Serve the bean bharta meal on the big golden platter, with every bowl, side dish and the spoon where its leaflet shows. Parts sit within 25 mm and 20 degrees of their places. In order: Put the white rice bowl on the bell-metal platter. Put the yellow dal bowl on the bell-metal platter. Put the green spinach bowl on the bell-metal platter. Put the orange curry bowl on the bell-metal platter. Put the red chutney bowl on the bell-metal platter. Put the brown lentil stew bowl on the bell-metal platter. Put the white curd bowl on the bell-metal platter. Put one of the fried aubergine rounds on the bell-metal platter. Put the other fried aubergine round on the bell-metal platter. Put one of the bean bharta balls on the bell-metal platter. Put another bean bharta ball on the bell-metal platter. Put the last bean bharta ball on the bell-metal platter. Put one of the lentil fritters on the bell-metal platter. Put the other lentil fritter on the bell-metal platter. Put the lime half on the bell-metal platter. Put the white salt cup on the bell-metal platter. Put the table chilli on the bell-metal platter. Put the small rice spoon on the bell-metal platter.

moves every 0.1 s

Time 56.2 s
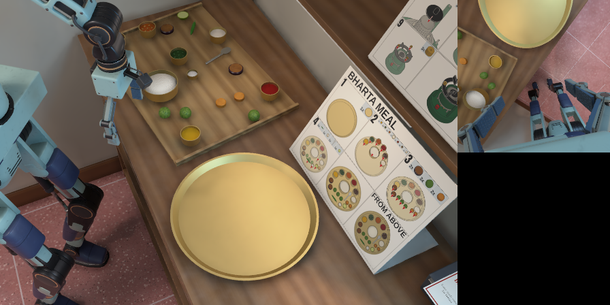C552 R437732456500600499475499403138e365611465

hold
B501500503
B502499513
B504498525
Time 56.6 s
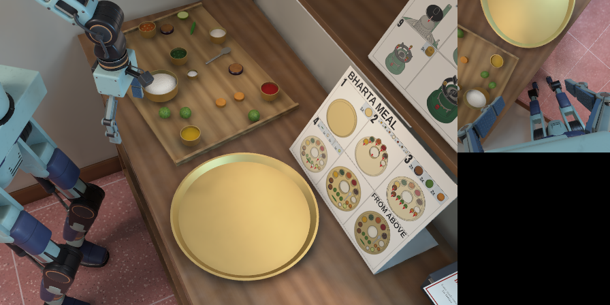C552 R437732458500600499477499403138e365611465

B506498538
B507498549
B509497559
B510496565
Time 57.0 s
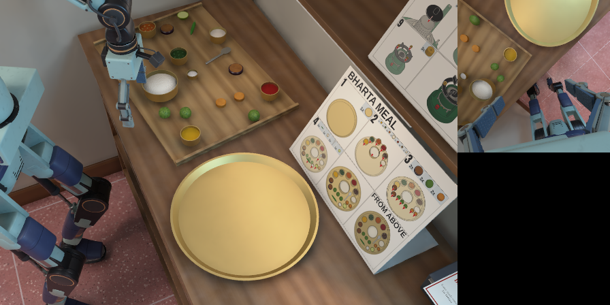C552 R441732472500600499493499400138e369611467

B511496571
B511496575
B512496577
B512496576
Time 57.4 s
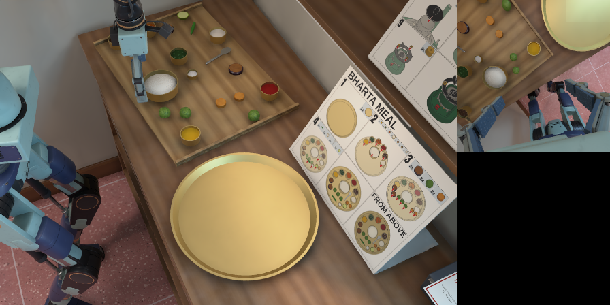C552 R443732493500600499516499401138e373611471

B511496572
B510496567
B509497560
B508498551
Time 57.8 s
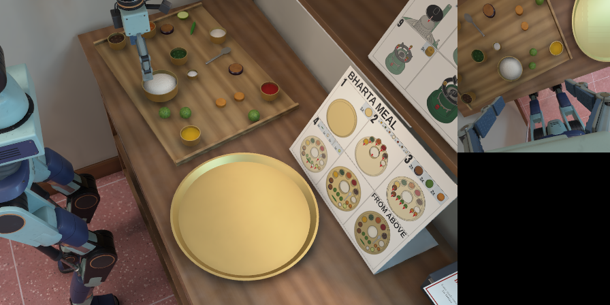C552 R441732509500600499533499406138e376611476

B506498540
B504498529
B503499516
hold
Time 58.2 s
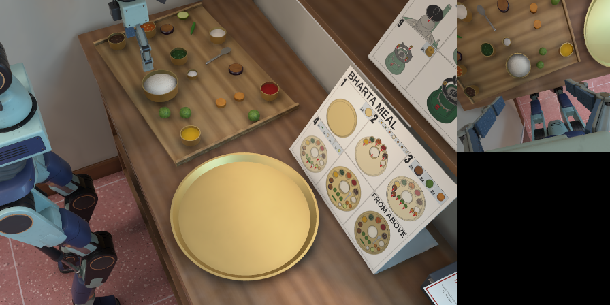C552 R438732517501600499542499409138e378611478

hold
hold
hold
hold
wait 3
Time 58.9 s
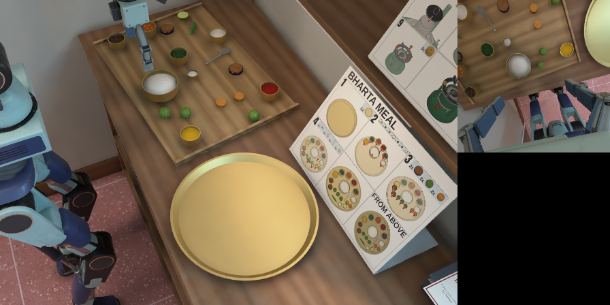C552 R439732517501600499542499409138e378611478

R500507500500500500492
R500515500
R500526501501499500500
R501536503501498500500
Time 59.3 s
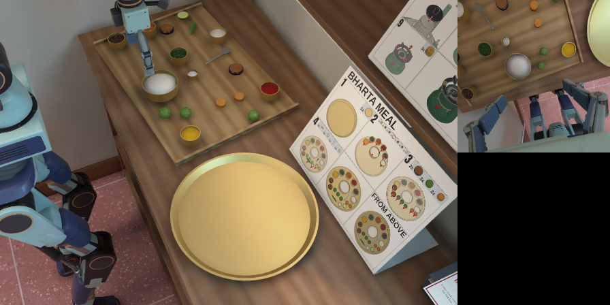C552 R439738517500600500542500409130e381612480

R503543506500497500500
R504545510500497500500
R506541516500497500500
R509535523500497500500
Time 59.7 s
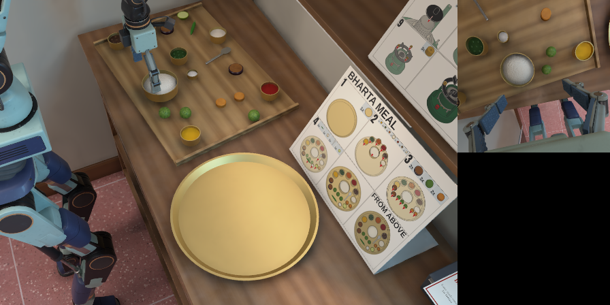C552 R440757522500600500546500411130e396619489

R512526529
R512519530501498499500
R509513523
R506509515501499500500
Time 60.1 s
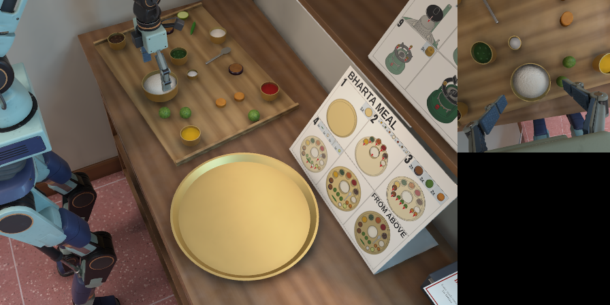C552 R445767533500600499549500413130e405627498

R503504507
hold
R500500500
hold
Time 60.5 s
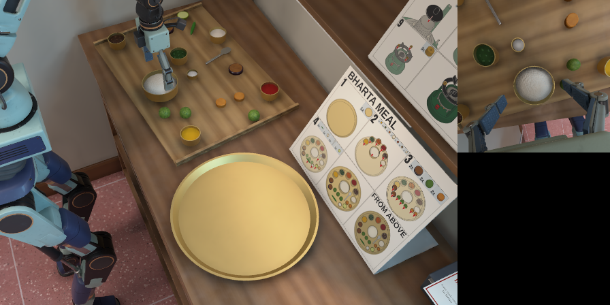C552 R446768535500600500549500413130e406628499

hold
R501507500
R501516501
R501525502
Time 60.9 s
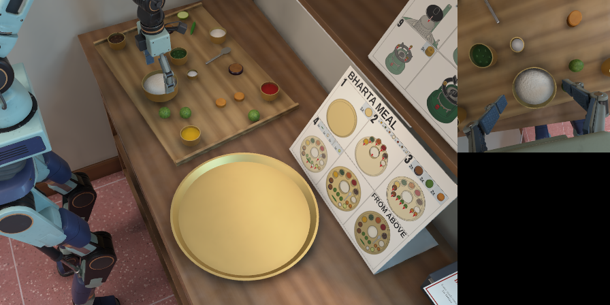C552 R446773536500600500549500413130e408630500

R501530501
R500525500500500499500
R500517500
R499507500
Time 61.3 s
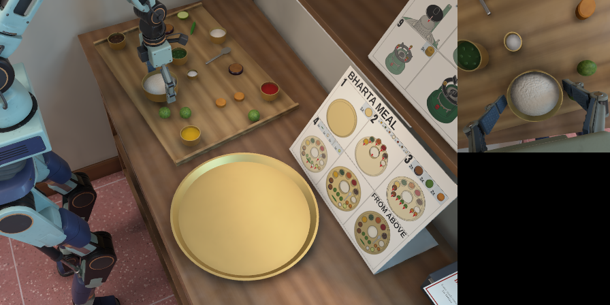C552 R446782536500600500550500413130e413636505

R500502500
hold
hold
R500500500500500500469
hold
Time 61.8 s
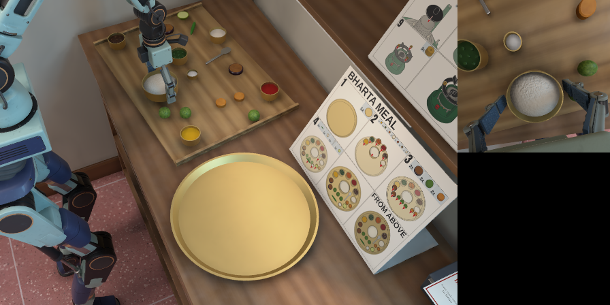C552 R446782536500600500550500413127e413636505

hold
hold
hold
hold
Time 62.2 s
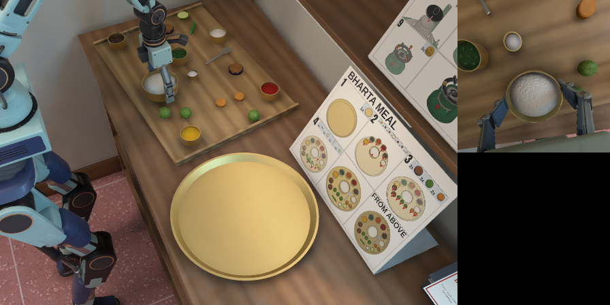C552 R446782536500600500550500413106e413636505

R500500500500500500492
hold
hold
hold
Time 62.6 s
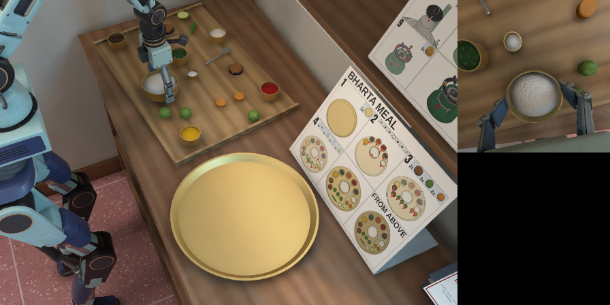C552 R446782536500600500550500413106e413636505

hold
R500491500
R500482499499499500500
R504474494
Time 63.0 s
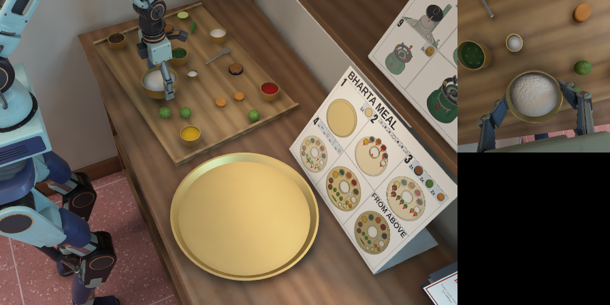C552 R446778535500600499550499414106e412634504

R509472486
R518476472
R525484460501501500500
R529492454
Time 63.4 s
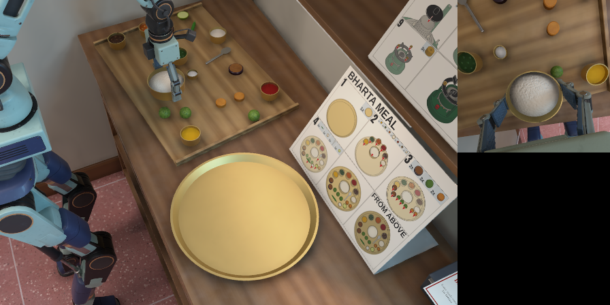C552 R453769525500600500550500413106e410628494

R530497453500501500500
R531499453499502500500
R530499453
R529499453
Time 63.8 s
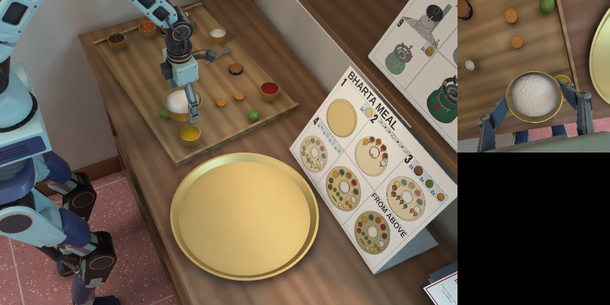C552 R468769501499600500548500412106e416630482

R529499453500501499500
R530499453500502499500
R530499452
R530498452500502500500
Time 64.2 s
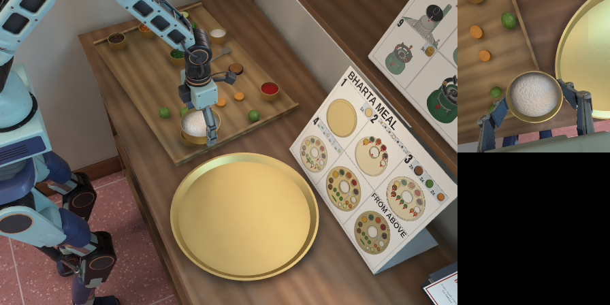C552 R479769483500600500547500412106e421633471

R530499453
R530499452499501499500
R530499453499501499500
R530498453500502499500
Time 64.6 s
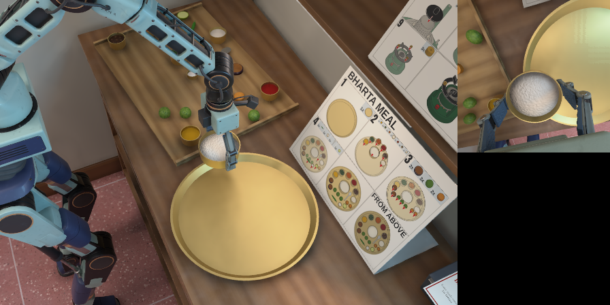C552 R494769460499600500545500411106e427639461

R530499453
R530501452500501499500
R529503453
R527510457499501499500
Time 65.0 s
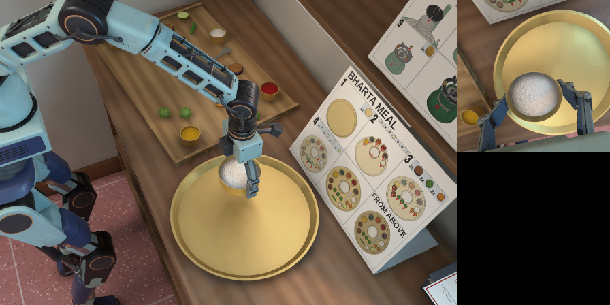C552 R507770439499600500543501410106e433650451

R523517464
R515523477500501499500
R507525489
R502521498
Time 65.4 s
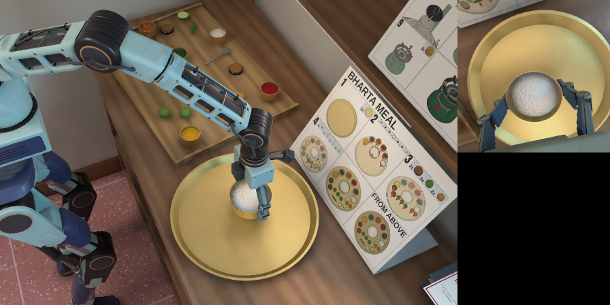C552 R512780431500600500542501409106e439662445

R500514501
R499506501
hold
hold
R500499500500500500511
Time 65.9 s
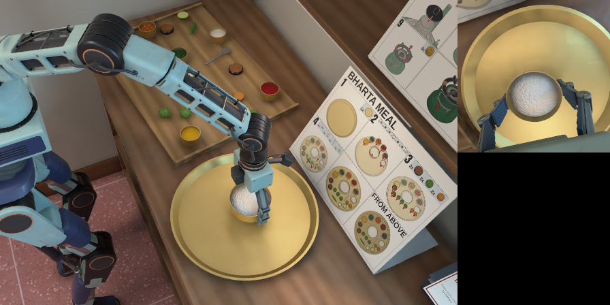C552 R512783431500600500542500409106e440664445

hold
hold
hold
R500500501
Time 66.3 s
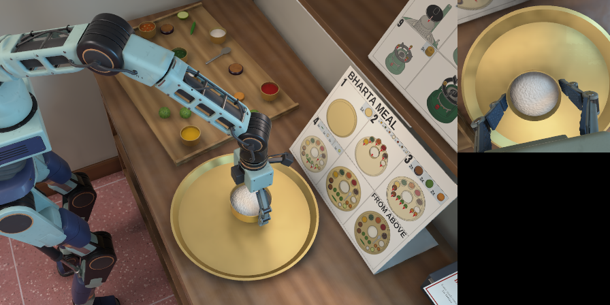C552 R512783431500600500542500409118e440664445

R500493500
R500485501
R497475504
R493470509
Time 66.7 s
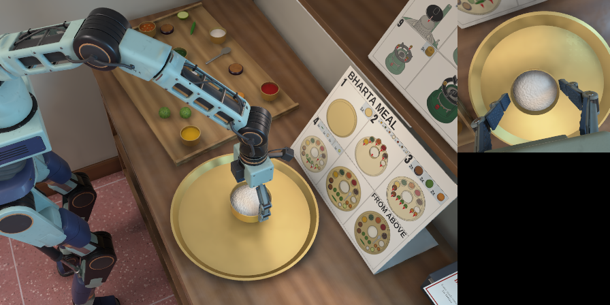C552 R512777431500600500542500409118e438660446

R486473520500499500500
R479481531499497501500
R473489538499496501500
R471495541500496501500
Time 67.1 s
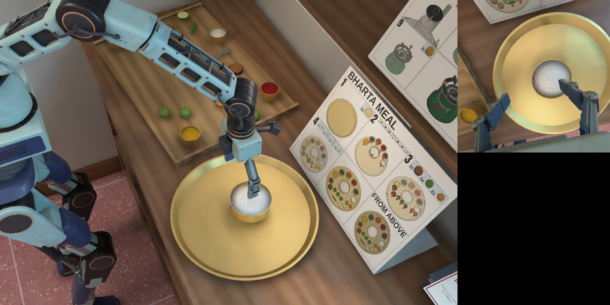C552 R503768443500600499546499411118e431647452

R470500541501496501500
R471502542500496501500e487482515
R471502542500496500500e488484516
R470502541500496500500
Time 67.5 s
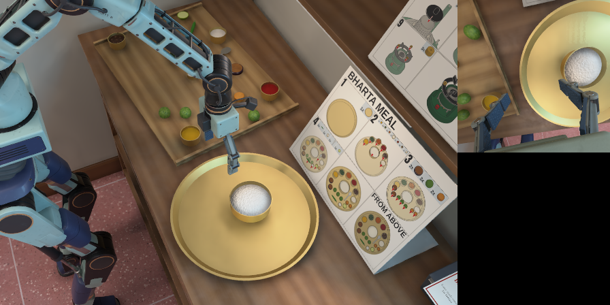C552 R491768461501600499551499414118e425638460

R470503542501496501500
R471503542500496501500
R472503540500496501500
R474503536500497501500
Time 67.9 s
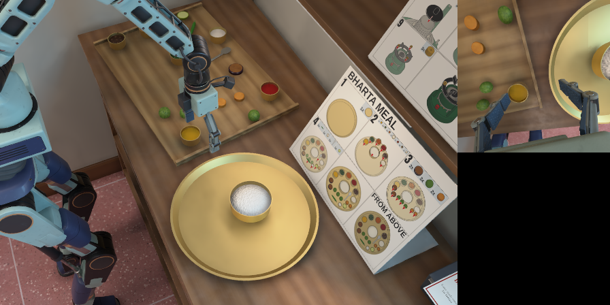C552 R479769477501600499555499417118e421633469

R481503526501498501500
R488503516
R495502507
R498501503500500500500
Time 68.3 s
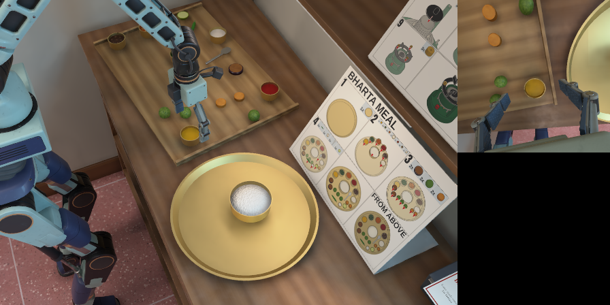C552 R472771487500600500557500418118e419631473

hold
hold
R501500499
hold
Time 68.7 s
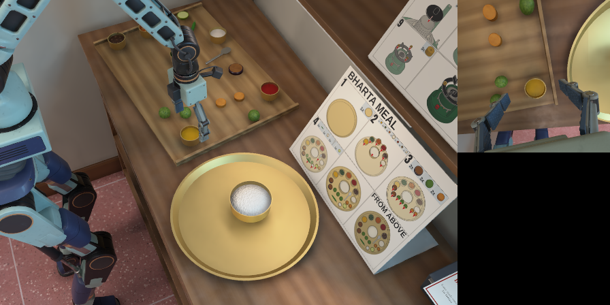C552 R472771488500600500557500418118e419631473

hold
hold
R500500500500500500460
R500500500500500500460
R500500500500500500460
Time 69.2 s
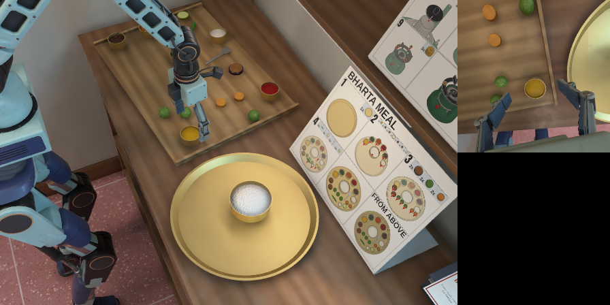C552 R472771488500600500557500418107e419631473

R500500500500500500466
hold
hold
hold
hold
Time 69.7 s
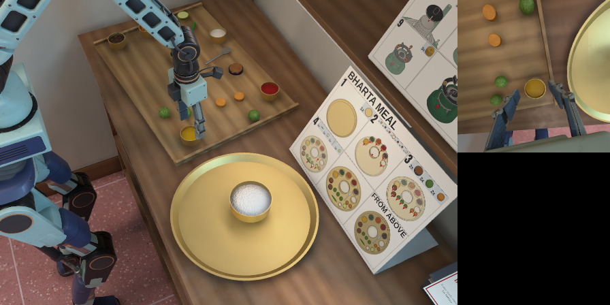C552 R472771488500600500557500418073e419631473

R499503499
R498507498
R498513497
R499518498
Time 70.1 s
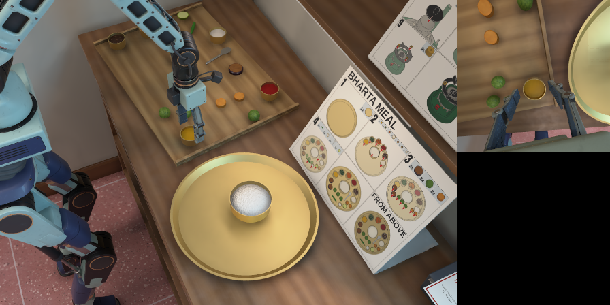C552 R471775487500600500557500418073e421633473

R500518500
R500513500
R500508500
hold
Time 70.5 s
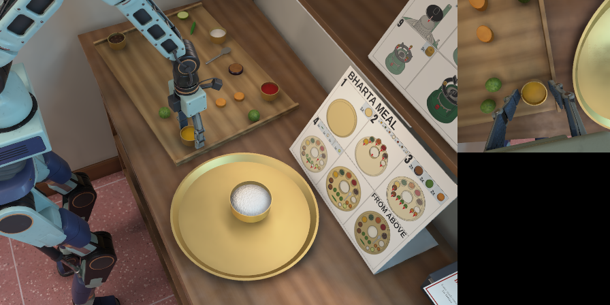C552 R471780487500600500557500418073e424636474

hold
hold
R500500500500500500478
hold
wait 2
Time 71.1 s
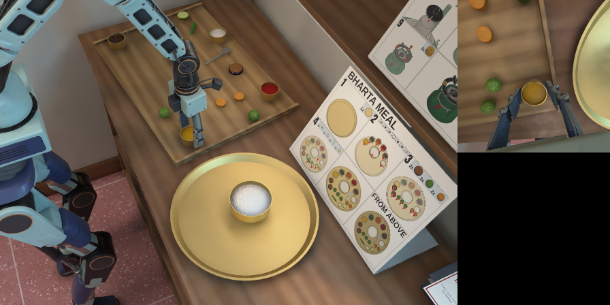C552 R471780487500600500557500418056e424636474

hold
hold
R499500500500500500495
hold
R500500500
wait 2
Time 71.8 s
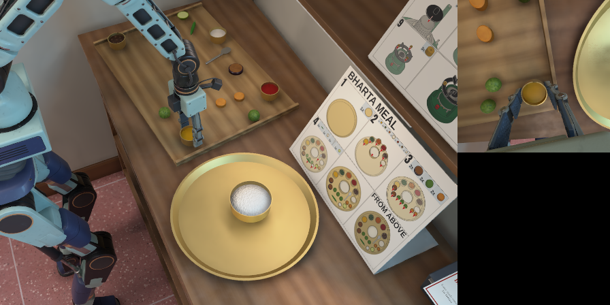C552 R471780487500600500557500418055e424636474

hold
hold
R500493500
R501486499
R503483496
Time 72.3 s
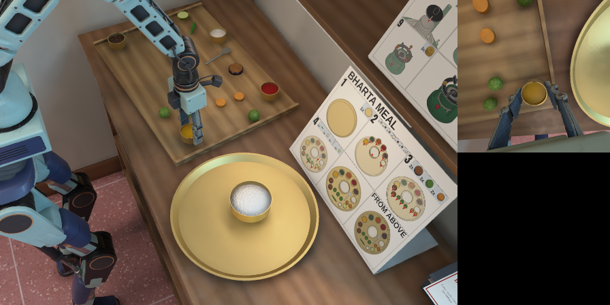C552 R471777486500600500557500418055e423634473

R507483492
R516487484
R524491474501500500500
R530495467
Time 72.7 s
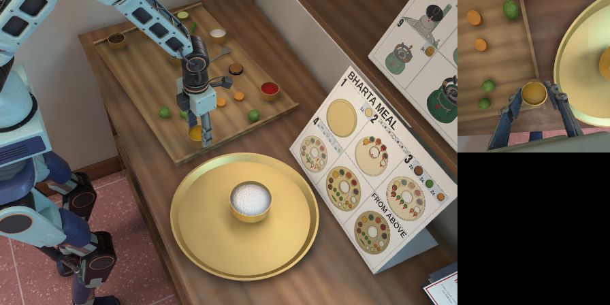C552 R478771480500600500557500418055e422634468

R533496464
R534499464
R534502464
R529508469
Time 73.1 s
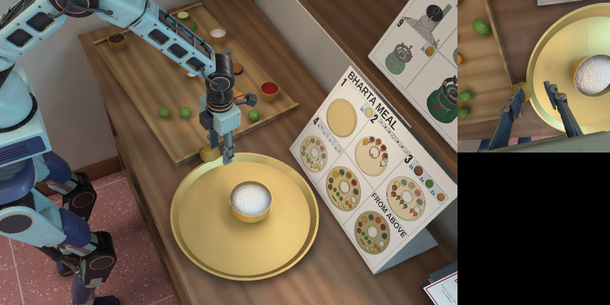C552 R494771462499600501557501418051e428641460

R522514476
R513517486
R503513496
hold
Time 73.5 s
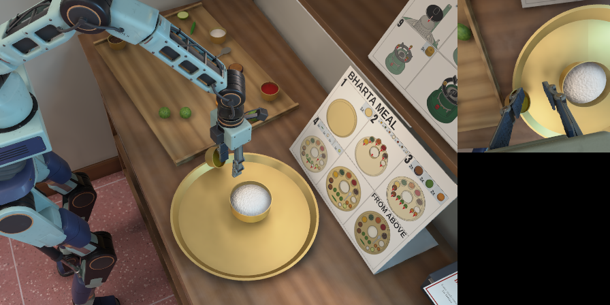C552 R499776457499600500557501418050e433648456

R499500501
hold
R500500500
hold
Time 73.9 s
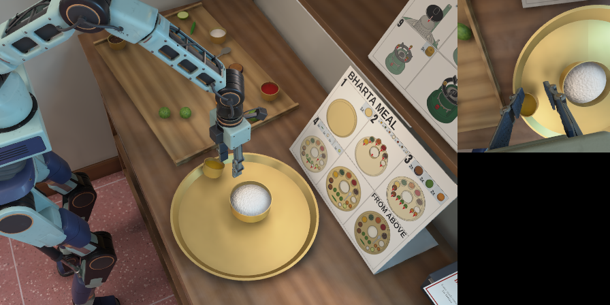C552 R498776457500600500557500418051e433647456

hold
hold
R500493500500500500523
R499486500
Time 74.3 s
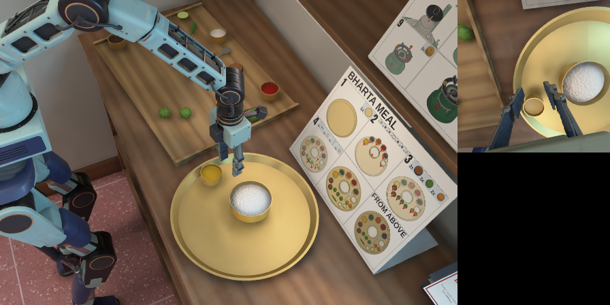C552 R498774457500600500557500418054e432647456

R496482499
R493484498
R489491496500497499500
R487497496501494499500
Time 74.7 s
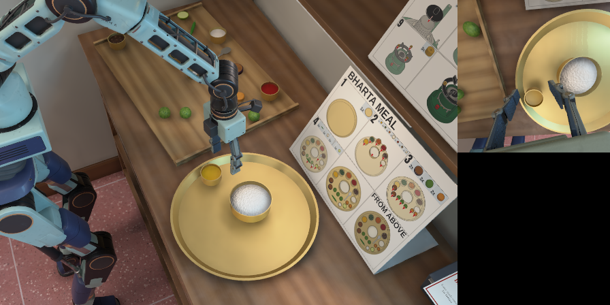C552 R495769456501600500560500420074e428641456

R489500496501489498500
R492501497502485498500
R494501498502483498500
R495501498503483498500
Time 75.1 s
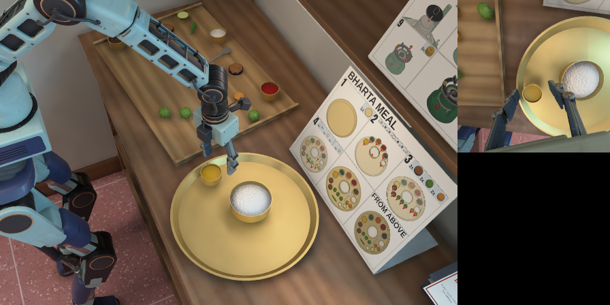C552 R491769455503600504576500435074e425639451

R495501499503483498500
R494502498503483498500
R494502498503484498500
R494502498503484498500
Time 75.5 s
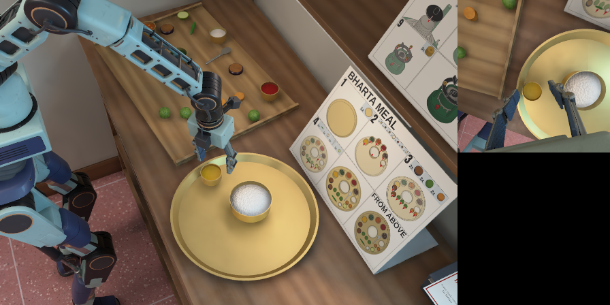C552 R489770454504599509590500456074e422639445

R494502499503483498500
R494501499503483498500
R495502498503485499500
R495503498503488500500
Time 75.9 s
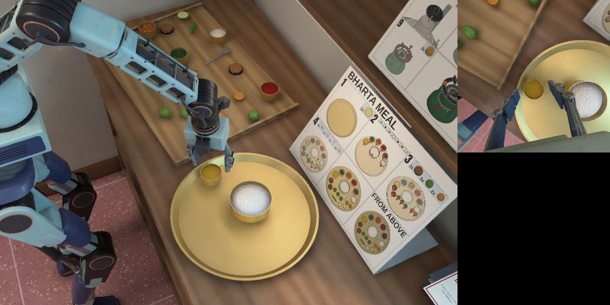C552 R486771453503599514598500479074e420640438

R497503499502493500500
hold
hold
hold
hold
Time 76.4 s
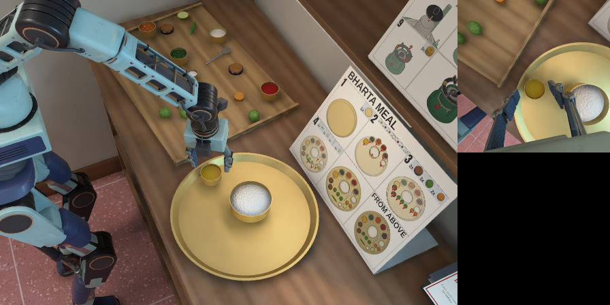C552 R486771453503599516598500482074e420641436

R500505500
R499511500
R499516500
R500518500
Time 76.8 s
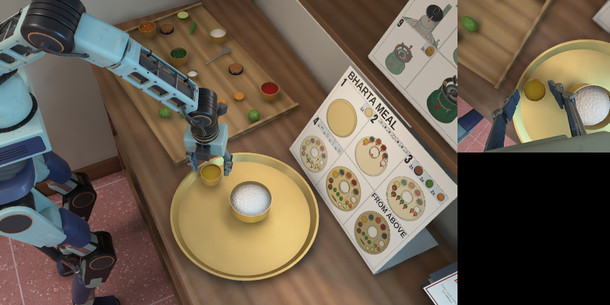C552 R485777453502599516598500482074e422643435

R500516500
R500511500
R500506500
hold
